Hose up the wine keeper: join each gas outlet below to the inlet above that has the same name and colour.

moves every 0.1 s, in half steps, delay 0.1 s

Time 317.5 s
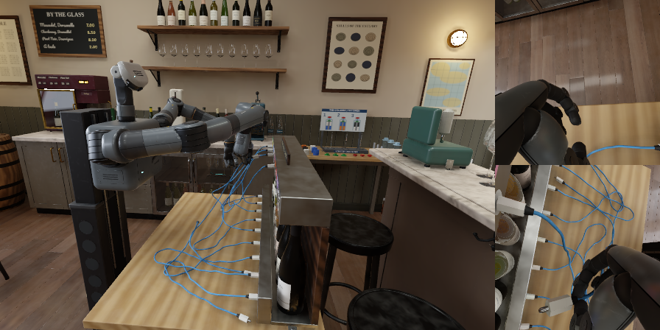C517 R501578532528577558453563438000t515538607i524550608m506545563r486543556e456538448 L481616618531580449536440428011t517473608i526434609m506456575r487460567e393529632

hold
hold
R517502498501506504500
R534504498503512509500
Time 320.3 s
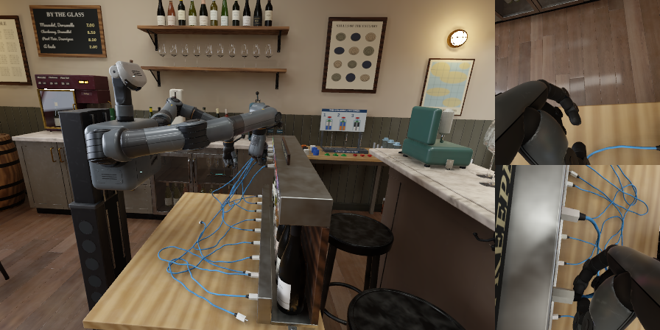C517 R519578533535573559451568445000t513542604i524552610m506545563r486543556e456538457 L480615618531580449536440428011t517473608i526434609m506456575r487460567e393529632

hold
hold
R526508490
R529512487
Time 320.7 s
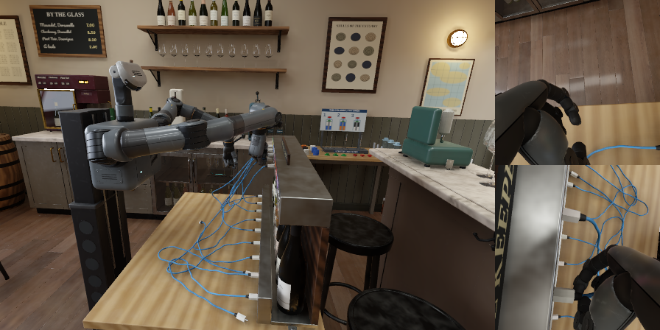C517 R519578532535573559451568445000t513543603i524553610m506545563r486543556e456538457 L480615618531580449536440428011t517473608i526434609m506456575r487460567e393529632

R527512485
hold
hold
hold
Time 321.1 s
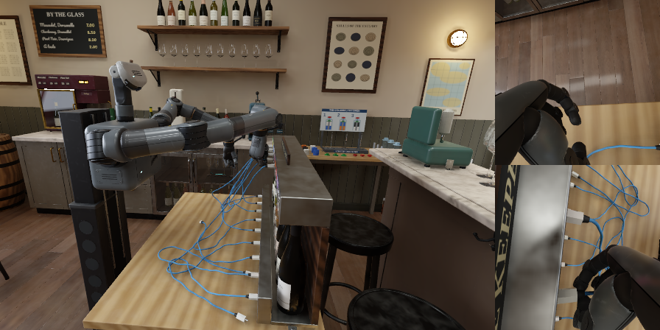C517 R520580532535573559451568445000t514544604i524550608m506545563r486543556e456539457 L480615618531580449536440428011t517473608i526434609m506456575r487460567e393529632

Ri499487492
hold
R524504494
R524506497t505507497
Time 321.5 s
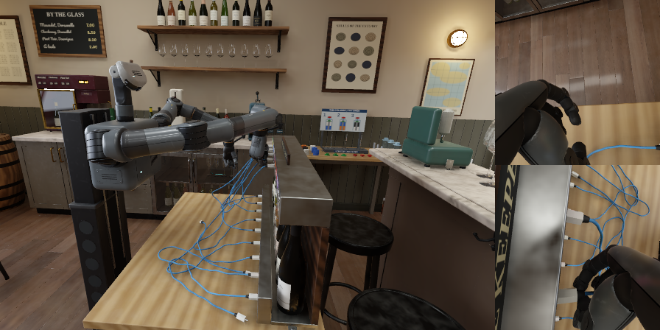C517 R520580532535573559451568445000t515544604i524550608m506545563r486543556e456539457 L480615618531580449536440428011t517473608i526434609m506456575r487460567e393529632

R526506498
hold
hold
hold
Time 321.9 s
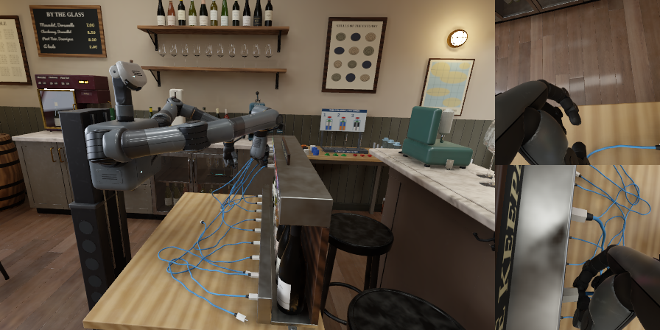C517 R521581533535573559451568445000t515545604i524549609m506545563r486543556e456539459 L481615618531580449536440428011t517473608i526434609m506456575r487460567e393529632

Rt505508497i499488491
Ri499488491
Rt505508496
Rt505509496i499487490
